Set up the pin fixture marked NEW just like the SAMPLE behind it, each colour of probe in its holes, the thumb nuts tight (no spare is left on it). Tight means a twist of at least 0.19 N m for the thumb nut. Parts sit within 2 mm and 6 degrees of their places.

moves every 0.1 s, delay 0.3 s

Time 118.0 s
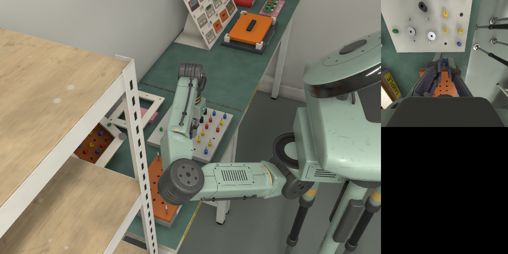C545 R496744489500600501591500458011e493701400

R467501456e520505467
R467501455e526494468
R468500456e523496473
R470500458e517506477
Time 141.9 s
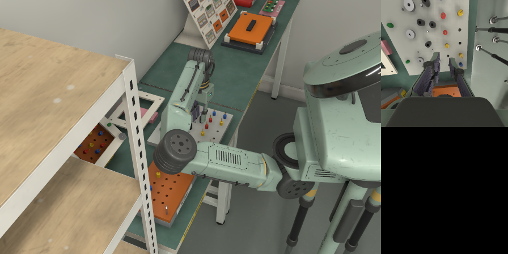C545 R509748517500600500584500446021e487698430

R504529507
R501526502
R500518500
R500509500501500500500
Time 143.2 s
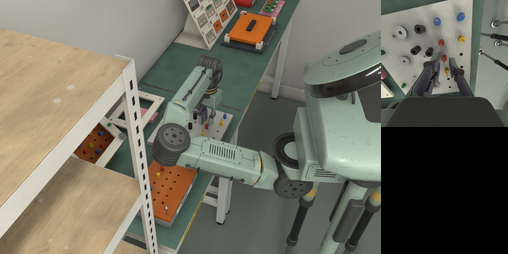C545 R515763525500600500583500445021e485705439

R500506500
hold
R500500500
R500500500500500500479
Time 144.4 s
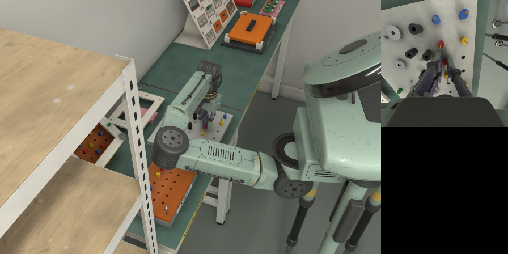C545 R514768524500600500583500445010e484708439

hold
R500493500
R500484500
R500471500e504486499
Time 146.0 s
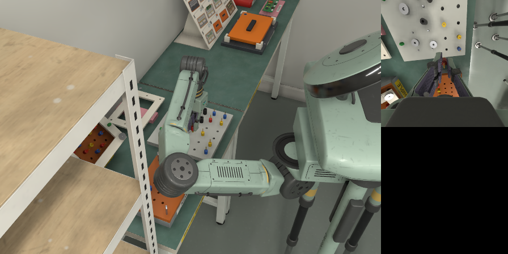C545 R498744493500600501587500450010e490703405

R474500449499497500500e527501456
R474500450500497500500e529499461
R474500450500497500500e532495464
R475500451499497501500e529498469
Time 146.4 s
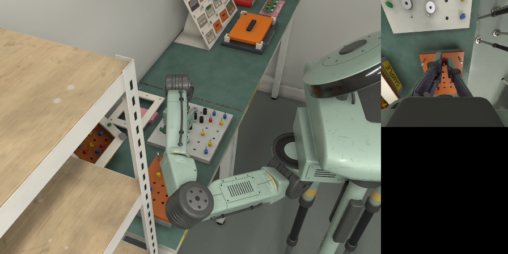C545 R487744472500600500589500454010e500705385

R477502456499497501500e522506475
R481509465499497500500e517506481
R486517474e517498486
R492524484e513499489
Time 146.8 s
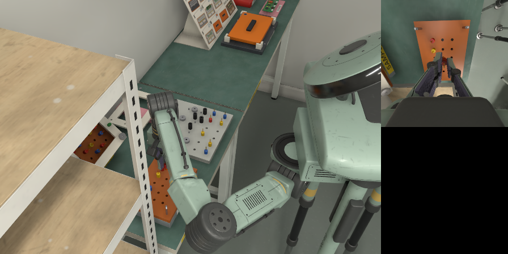C545 R477744452500600501591500458010e512705371

R497526493500500501500e506506493
R499522498
R499515500
R500507501
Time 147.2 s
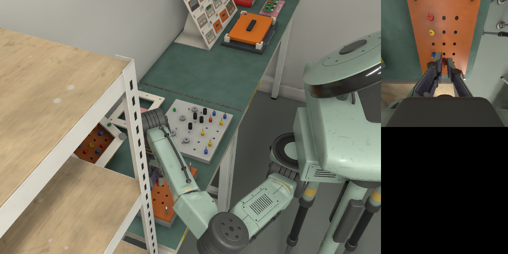C545 R473753445500600500591500459010e516706367

hold
hold
R500500500
hold
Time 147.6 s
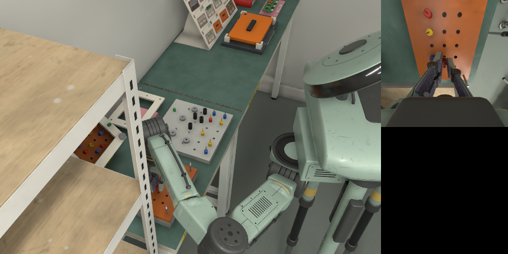C545 R473757445500600500591500459010e516708366

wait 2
R500501500
R500503500
R500504500
R500505500
R501505500
R501505500
R500505500
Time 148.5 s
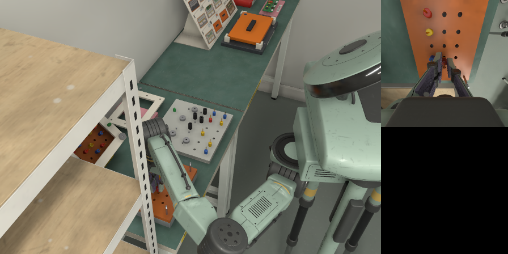C545 R472758445500600500591500459010e516709366

R500505500
R500505500
R500504500
hold
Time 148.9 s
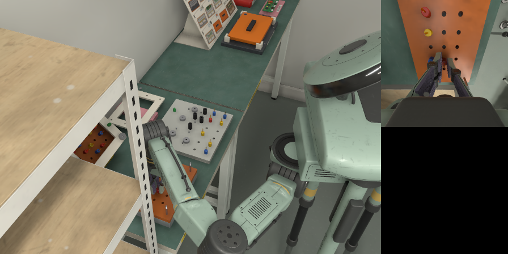C545 R473760445500600500591500459010e516711366

hold
R500501500500500500511
hold
hold
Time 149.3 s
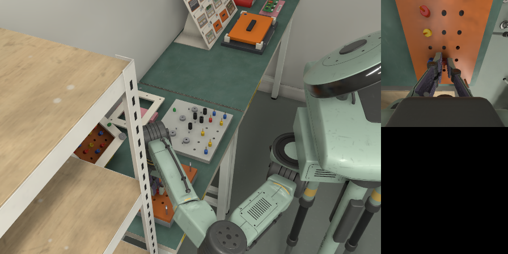C545 R473761445500600500591500459010e516711366

hold
hold
hold
R500496500
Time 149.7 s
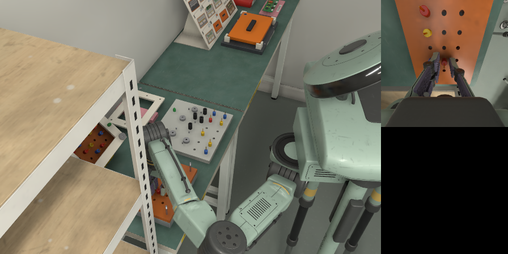C545 R473762445500600500591500459021e516711366

R500490500
R501480501e502486503
R502468503
R508467511
R519478525
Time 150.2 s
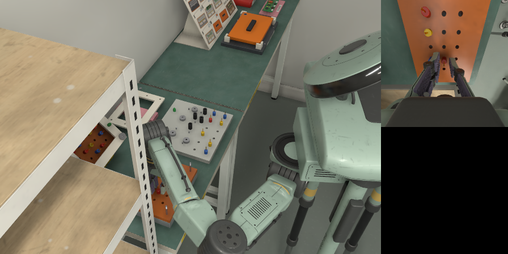C545 R473757445500600500591500459021e516709366

R527490536e488484518
R531497542e486483521
R532499543e484484524
R534500544e480488528
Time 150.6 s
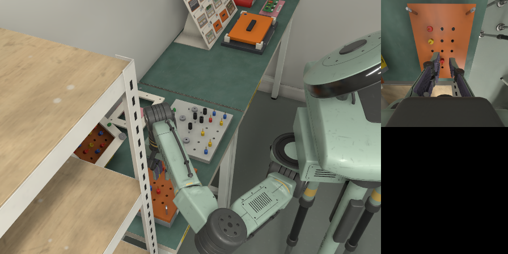C545 R480748454500600500591500459021e514702371

R534500544e472500532
R533501544e472501535
R534501545e471503541
R534500544e473502545
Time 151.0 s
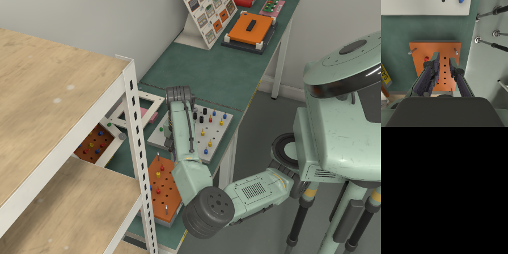C545 R494747471499600500591500460021e505697383

R532500542
R530503541e479501547
R525509534e481509542
R520518526e485512533
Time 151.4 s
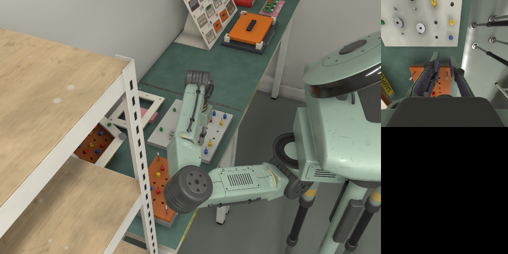C545 R508747490499600500591500459021e495696401

R512526516e491510519
R506529508e494511509
R502526502e495512502
R500519500e497508499
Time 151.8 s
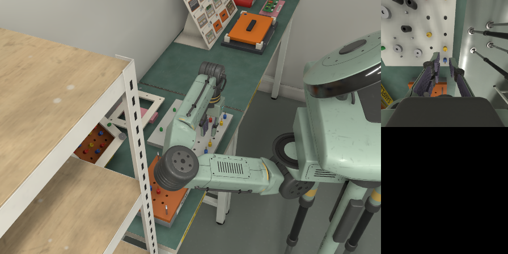C545 R516754501500600500591500460021e488700415

R500510500
R500504500
hold
hold
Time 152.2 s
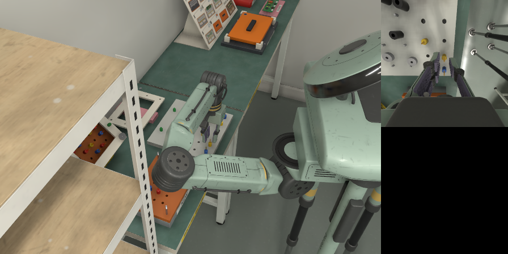C545 R517762502500600500591500459021e487703416

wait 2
R500506500
R500512500
R500514500
R500510500
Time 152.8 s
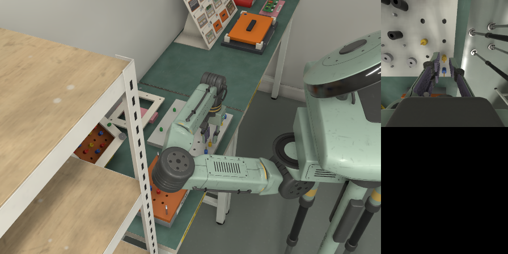C545 R517763502500600500591500459021e487703416

R500506500
hold
hold
R500500499500500500479
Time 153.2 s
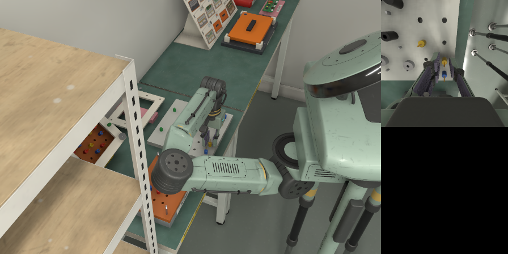C545 R517768502500600500591500459021e486706416

hold
R500500500
hold
hold
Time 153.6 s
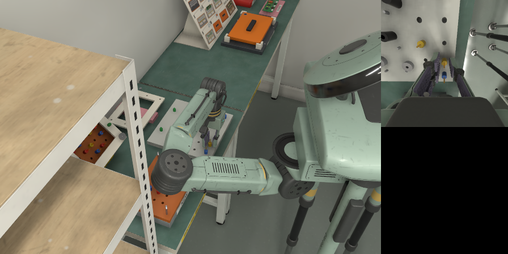C545 R517768501500600500591500459017e486706416

hold
hold
hold
hold
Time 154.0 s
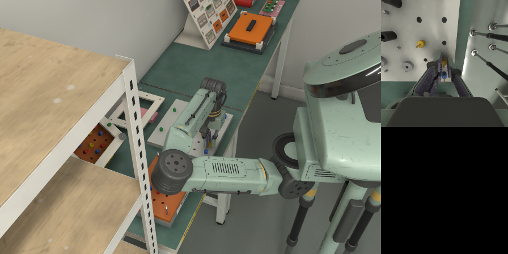C545 R517768502500600500591500459010e486706416

hold
R500493500
R500485500
R500472500e505486499
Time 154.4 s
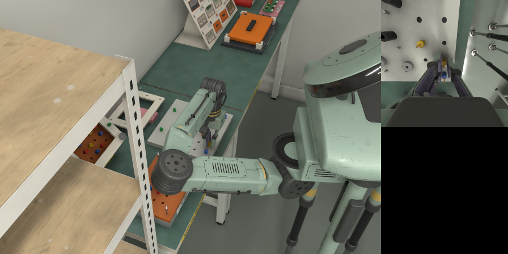C545 R517768502500600500591500459010e486706416

R499462499e507482498
R496457495e508483494
R491460489e508488487
R481470477e509497474
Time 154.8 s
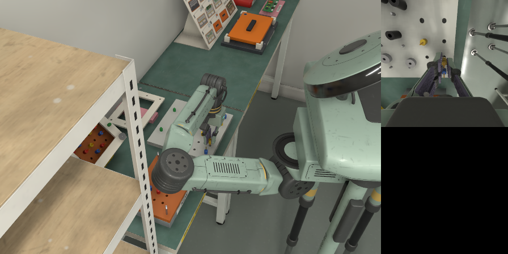C545 R517760502500600501591500459010e488701416

R472482466e510507463
R467494459e511515457
R466498457e513517457
R465500456e520508456
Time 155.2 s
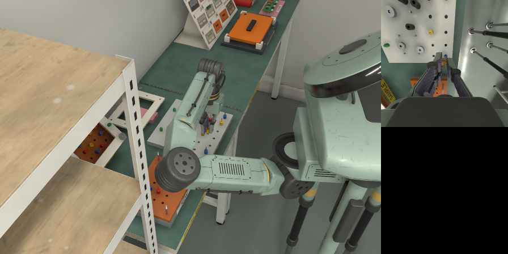C545 R511745495500600501591501459010e492699405

R464501455e526501457
R464501455e525504461
R465500457e525501467
R466501459e526496471
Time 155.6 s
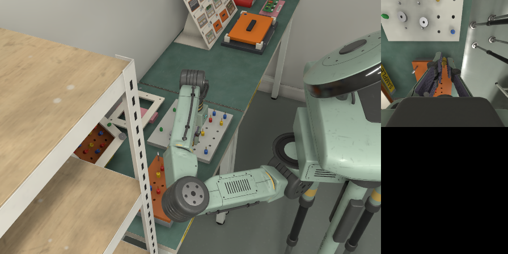C545 R497744477500600501591500459010e499704387

R469502462e521500477
R475509469e513509483
R482517477e507515487
R490525487e504514491
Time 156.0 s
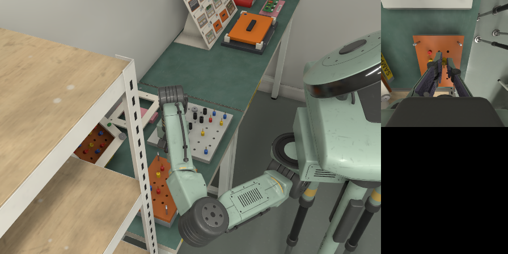C545 R483744460500600501591500459010e509704374

R495527494
R498522499
R500515500
R501507500
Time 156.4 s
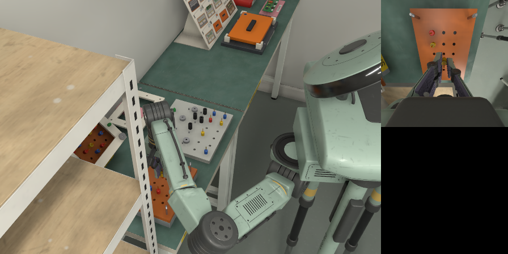C545 R476752452500600500591500459010e511710370

hold
hold
hold
hold
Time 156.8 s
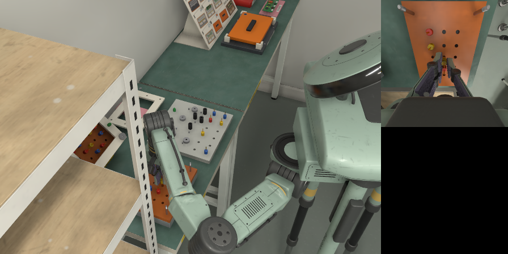C545 R476757451500600500591500459010e511713369

hold
R499501500
R499502500
R500504500
R500505500
R500505500
R500504500
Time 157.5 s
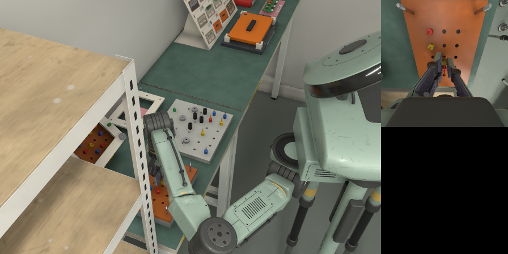C545 R476758451500600500591500459010e511713370

R500505500
R500505500
R500505500
R500504500
